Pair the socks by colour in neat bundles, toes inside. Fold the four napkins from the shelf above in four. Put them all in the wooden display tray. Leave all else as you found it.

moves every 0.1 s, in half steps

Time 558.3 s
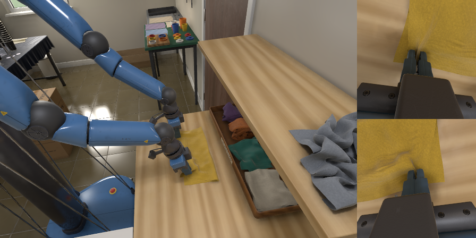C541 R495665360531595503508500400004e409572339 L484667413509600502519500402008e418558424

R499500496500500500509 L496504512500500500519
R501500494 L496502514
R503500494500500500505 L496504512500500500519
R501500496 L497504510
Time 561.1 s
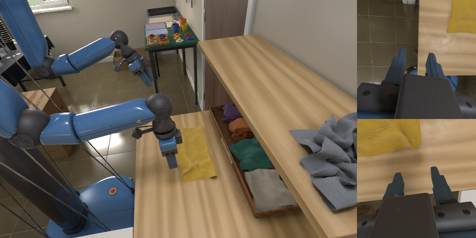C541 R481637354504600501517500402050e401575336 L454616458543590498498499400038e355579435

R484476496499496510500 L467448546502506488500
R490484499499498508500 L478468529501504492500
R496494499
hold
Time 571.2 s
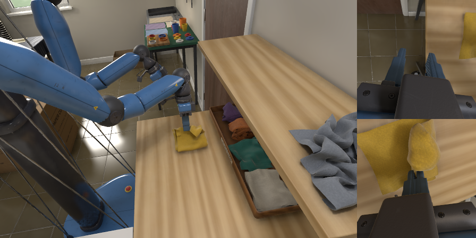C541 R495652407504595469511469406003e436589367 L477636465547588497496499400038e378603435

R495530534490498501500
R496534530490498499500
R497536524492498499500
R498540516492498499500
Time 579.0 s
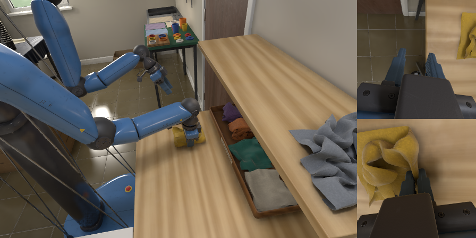C541 R498667399497599514521514403010e432597350 L477636465547588497496499400038e378604435

hold
hold
hold
R499486504502502500500
R499472508504504501500
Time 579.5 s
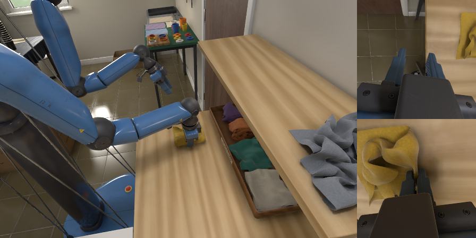C541 R498666399497599515520515403009e431597350 L477636464547588497496499400038e378604435

R499466510506506503500
R498464512506506503500
R498460516508506501500
R497460518508508501500
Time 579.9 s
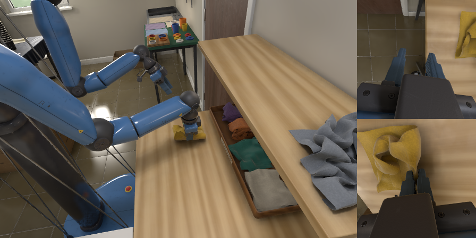C541 R498658402497598520516520403009e431597350 L477636464547588497496499400038e378603435

R495462518508508501500
R495460520508508501500
R495460520508510501500
R495464518506508501500
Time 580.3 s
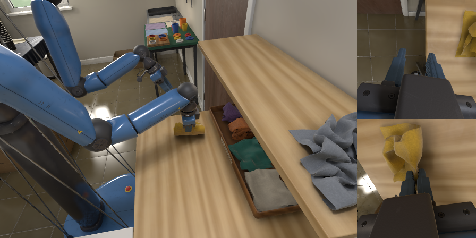C541 R497650406498597525510525404009e430598350 L477636464547588497496499400038e378603435

R497478510504504501500
R499492504502502500500
hold
hold
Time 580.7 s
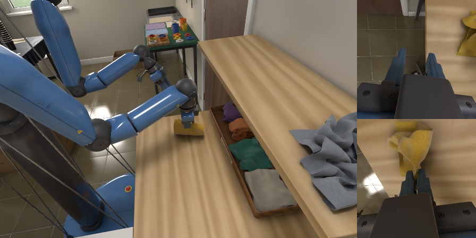C541 R496646408498596527507527404009e430598350 L477636464547588497496499400038e378603435

hold
hold
hold
R502480498502506498500
R504460499503514494500
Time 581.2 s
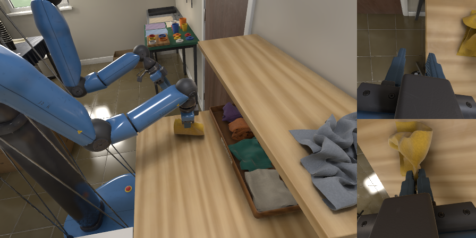C541 R496646408498596527506528404009e429598349 L477636464547588497496499400038e378603435

R502454500503516494500
R502454502505516495500
R504454501505516495500
R504456501503514496500
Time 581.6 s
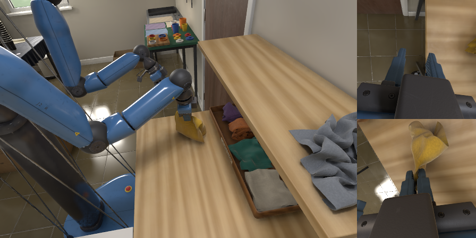C541 R497636408506595530495531405009e428599348 L477636464547588497496499400038e378603435

R502474500502508498500
R500492500
hold
hold
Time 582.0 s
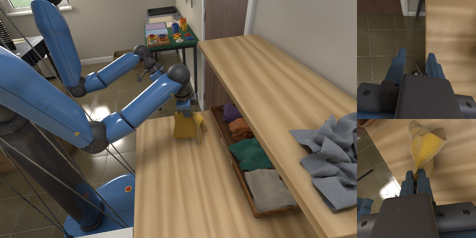C541 R498631408509595531491532406009e427599349 L477636464547588497496499400038e378603435

hold
hold
hold
hold
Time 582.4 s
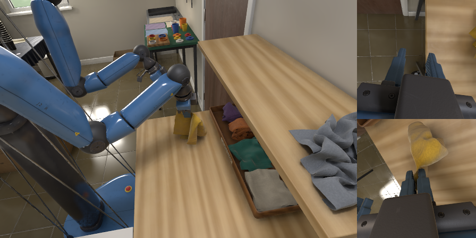C541 R498631408509595531491532406009e427599349 L477636464547588497496499400038e378603435

hold
hold
hold
hold
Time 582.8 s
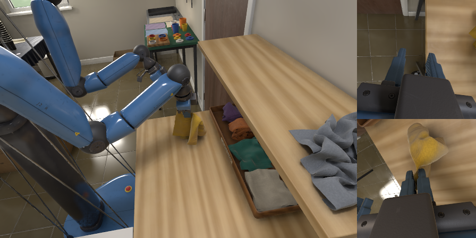C541 R498631408509595531491532406009e427599349 L477636464547588497496499400038e378603435

hold
hold
hold
hold
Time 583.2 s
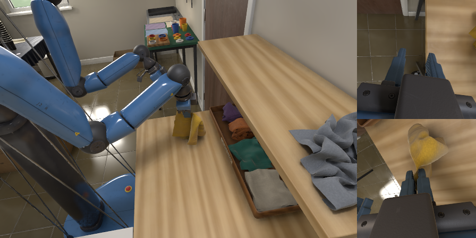C541 R498631408509595531491532406009e427599349 L477636464547588497496499400038e378603435

hold
hold
R508494485503512494500
R515488468508524489500
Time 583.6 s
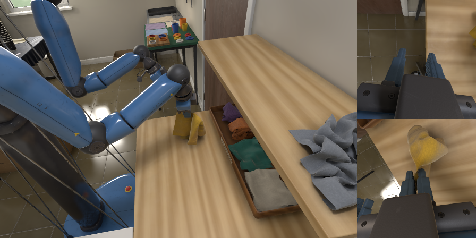C541 R498631407512594532488533406009e426599348 L477636465547588497496499400038e378603435

R518484460510528487500
R518484460510526487500
R518486462508526487500
R517486464508528487500
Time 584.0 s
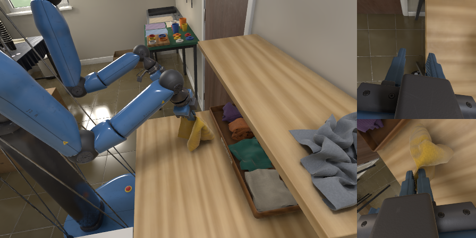C541 R502627398527590534473541413009e420602342 L477636464547588497496499400038e378603435

R518486462510528487500
R518486462510526487500
R516486462508526487500
R516484460508528487500
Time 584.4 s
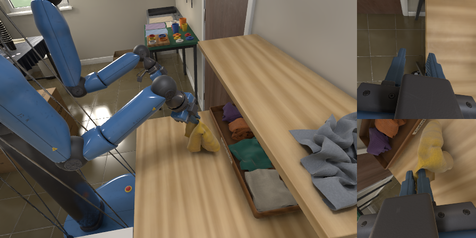C541 R506624389543584533460550423009e413603338 L477636464547588497496499400038e378603435

R518484460510526487500
R518486460510526487500
R518486460508528487500
R518486458508526487500
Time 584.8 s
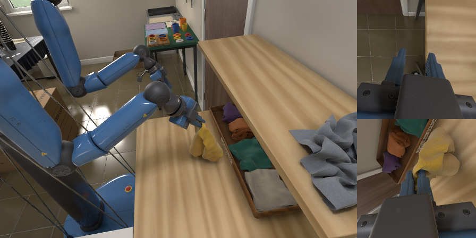C541 R510621380557577528451560437009e407604335 L477636464547588497496499400038e378603435

R530490450512524488500
R541494441514524488500
R546498436514522488500
R544498434514522488500
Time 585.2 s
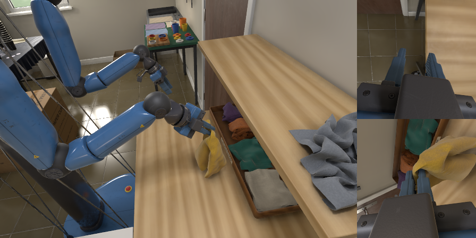C541 R517619370567570525447569450009e405604333 L477636464547588497496499400038e378603435

R544498434514522488500
R546498436514522488500
R546496436512522488500
R544496436512522488500
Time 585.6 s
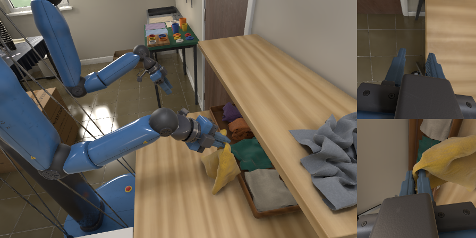C541 R527619355577561520447578467009e406604332 L477636464547588497496499400038e378603435

R544498436514524488500
R547498438514522488500
R559500458512514490500
R574504480509508493500
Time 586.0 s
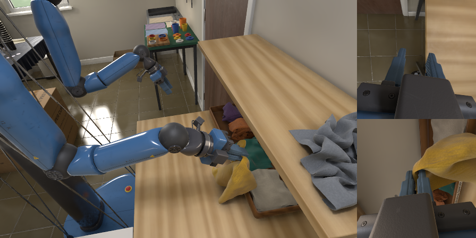C541 R540619341585551513451586486009e411603332 L477636464547588497496499400038e378603435

R580504489507504495500
R580504489507504495500
R578506489507504495500
R578506491507502497500
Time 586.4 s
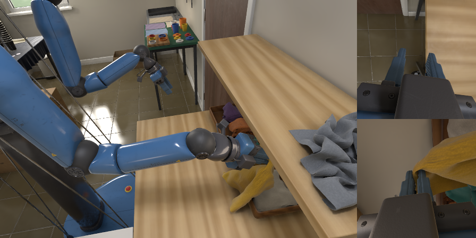C541 R558620338588547512454588492009e427600332 L477636464547588497496499400038e378603435

R573512498502502500500
R568520506499502504500
R565524511499500506500
R559522511499498508500
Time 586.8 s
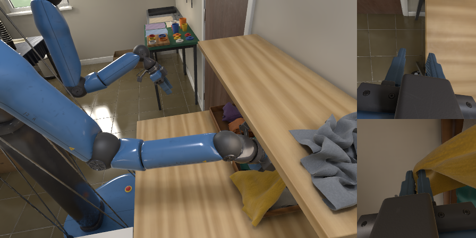C541 R574624338587548512452588494009e443594332 L477636464547588497496499400038e378603435

R535512507
R510502503
hold
hold
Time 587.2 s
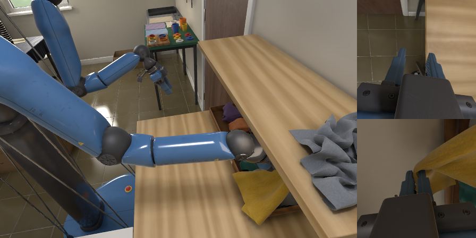C541 R579626339586550512450586493009e448591332 L477636464547588497496499400038e378603435

hold
hold
hold
hold
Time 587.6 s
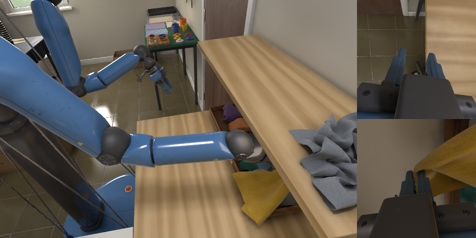C541 R578626339586550512450586493009e448591332 L477636464547588497496499400038e378603435

hold
hold
hold
hold
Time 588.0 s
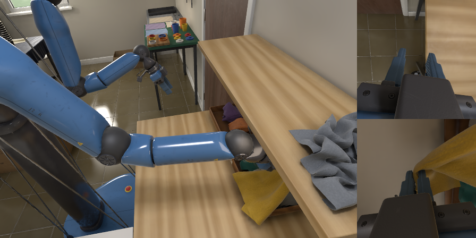C541 R578626339586550512450586493009e448591332 L477636464547588497496499400038e378603435

hold
hold
hold
hold
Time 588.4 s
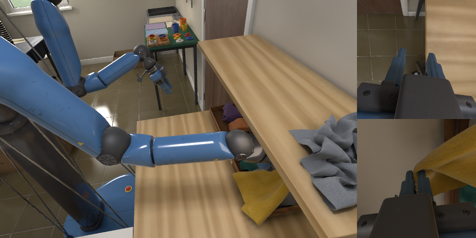C541 R578626339586550512450586493009e448591332 L477636464547588497496499400038e378603435

hold
hold
hold
hold
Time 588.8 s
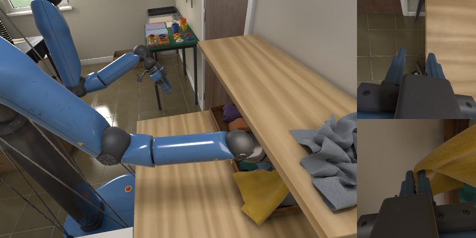C541 R578626339586550512450586493009e448591332 L477636464547588497496499400038e378603435

hold
hold
R484486498502500488500
R466474495503500476500
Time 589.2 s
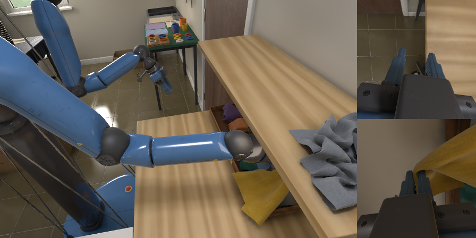C541 R577625339587547513453588493009e446592332 L477636464547588497496499400038e378603435

R460468494504500472500
R458466494504500474500
R451470491503502480500
R445474490502500488500
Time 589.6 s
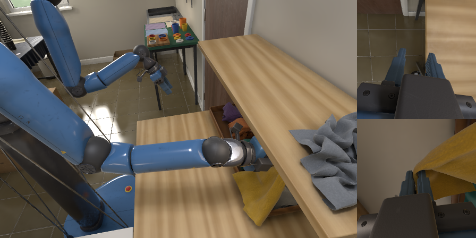C541 R567618338594531513470595496009e432599331 L477636464547588497496499400038e378603435

R445474492501500492500
R442474494501500494500
R434476496501500496500
R427478500
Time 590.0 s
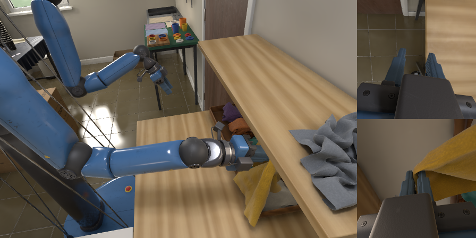C541 R554613336596526513474596496009e418603331 L477636464547588497496499400038e378603435

R425478501
R425476503500500502500
R424474511499500510500
R420474521497500520500
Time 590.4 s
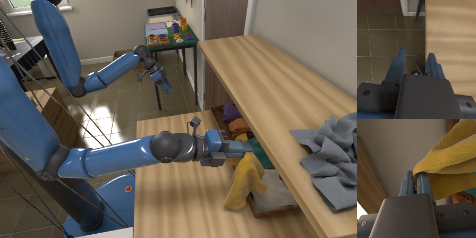C541 R536607337595529513471596496009e402604332 L477636464547588497496499400038e378603435

R419472527497500524500
R421472527497500524500
R439476528497498522500
R459478528497498520500
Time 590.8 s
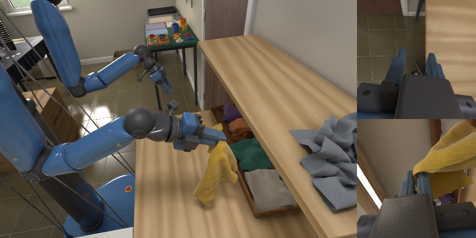C541 R520601343588545512455589494009e394604331 L477636464547588497496499400038e378603435

R467478530497500520500
R469478530497500520500
R467478530497500518500
R468478528498500516500
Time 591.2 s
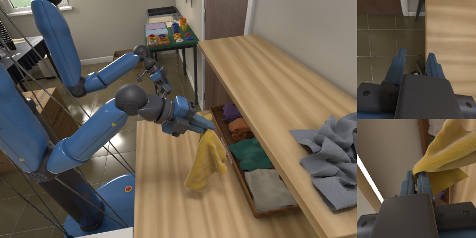C541 R512597350581558511443582492009e397604331 L477636464547588497496499400038e378603435

R481486517499500510500
hold
R500500500
hold
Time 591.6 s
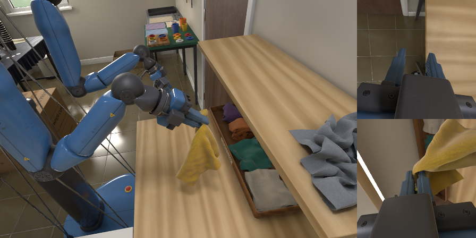C541 R510595352578562511439579491009e400604332 L477636464547588497496499400038e378603435

hold
hold
hold
hold
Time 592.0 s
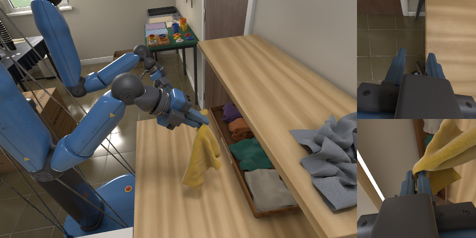C541 R510595352578561511439579491009e399604332 L477636464547588497496499400038e378603435

hold
hold
hold
hold
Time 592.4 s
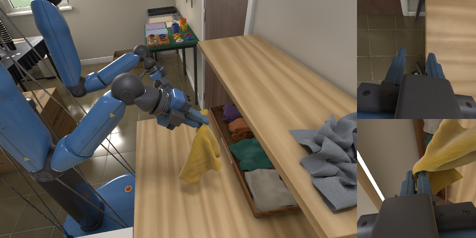C541 R510595352578561511439579491009e399604332 L477636464547588497496499400038e378603435

hold
hold
hold
hold
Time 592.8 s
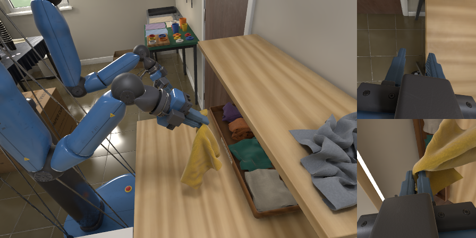C541 R510595352578561511439579491009e399604332 L477636464547588497496499400038e378603435

hold
hold
hold
hold
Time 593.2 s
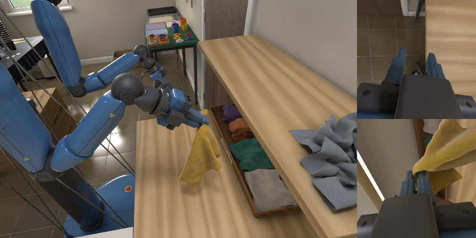C541 R510595352578561511439579491009e399604332 L477636464547588497496499400038e378603435

hold
hold
hold
hold
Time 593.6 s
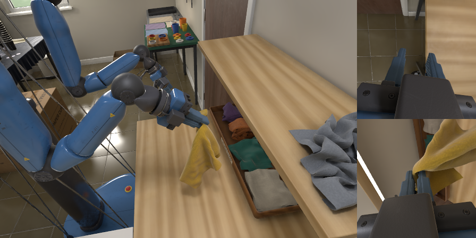C541 R510595352578561511439579491009e399604332 L477636464547588497496499400038e378603435

hold
hold
hold
hold
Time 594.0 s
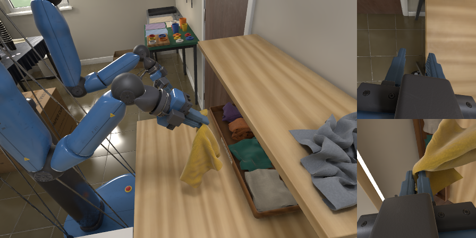C541 R510595352578561511439579491009e399604332 L477636464547588497496499400038e378603435

hold
hold
hold
hold
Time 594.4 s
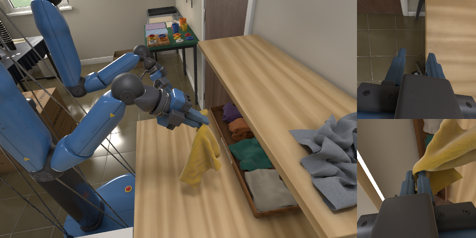C541 R510595352578561511439579491009e399604332 L477636464547588497496499400038e378603435

hold
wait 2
B496500500
B486500500
B472500500
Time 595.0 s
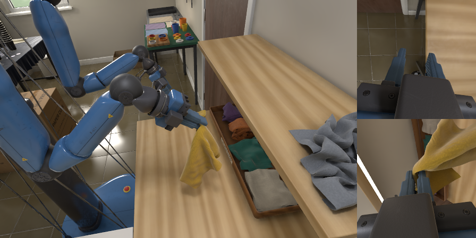C541 R507596352578562511439578491009e397604331 L474637464547588497496499400038e376603435

B459500500
B449500500
B443500500
B443500500
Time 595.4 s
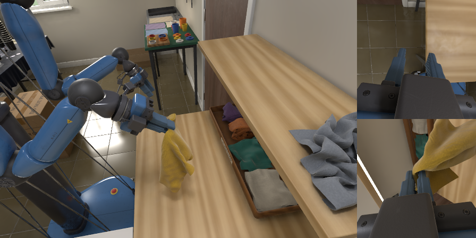C541 R486595349578561511439579491009e376604328 L453636461547588497496499400038e355603432

B450499500
B460499500
B473500500
B487500500
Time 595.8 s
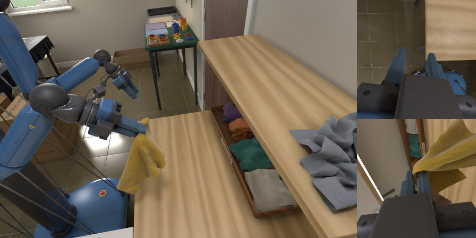C541 R466594346578561511440579491009e357604326 L433635458548588498496500400038e336603429

hold
hold
hold
hold
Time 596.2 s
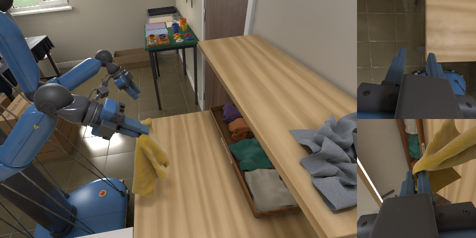C541 R468595346578562511439579491009e357604326 L435636459547588497496499400038e335603429

hold
hold
hold
hold
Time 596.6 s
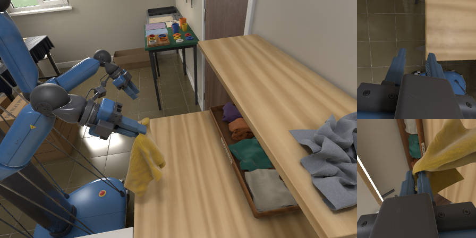C541 R467595346578561511439579491009e357604326 L433636458547588497496499400038e335603429

hold
hold
hold
hold
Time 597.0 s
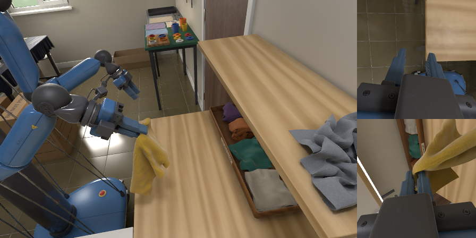C541 R467595346578561511439579491009e357604326 L434636458547588497496499400038e335603429

R502500531506504503500
R506504559511510506500
R508506570511512506500
R508506570511510506500
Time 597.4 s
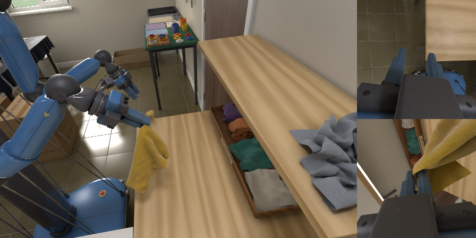C541 R468596358577563510436577502009e361604327 L434636458547588497496499400038e335603429

R506504570513510506500
R504504569513510506500
R504504569513510506500
R507508564511510508500
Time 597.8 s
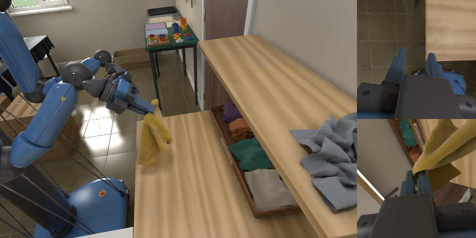C541 R470597374574566510433573514009e369603332 L434636458547588497496499400038e335603429

R516522545509508507500
R525536526507506507500
R528542516505504509500
R529542512505504509500
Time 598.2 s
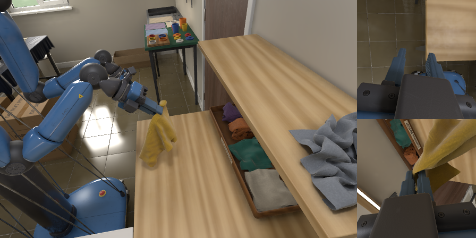C541 R475605380570571510429568521009e374602336 L434636458547588497496499400038e335603429

R526544514505504507500
R526544514503504507500
R527542512501504506500
R529542508501502506500
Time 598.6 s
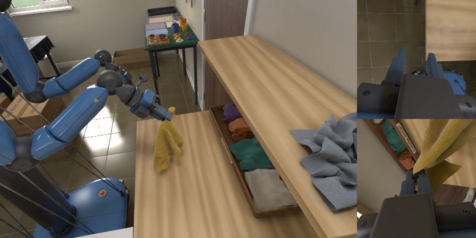C541 R481615383567574509427563525009e378601338 L434636458547588497496499400038e335603429

R529544506499500504500
R529544506499498504500
R529542506499498504500
R527542506499500504500
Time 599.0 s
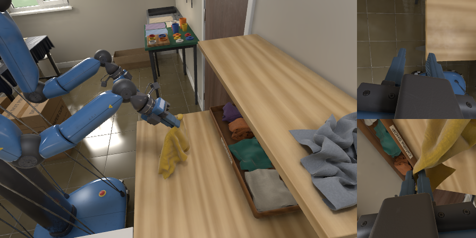C541 R487624384564576509425561524009e382600340 L434636458547588497496499400038e335603429

R529542508499500504500
R529544506499500504500
R533542507499500504500
R537542509
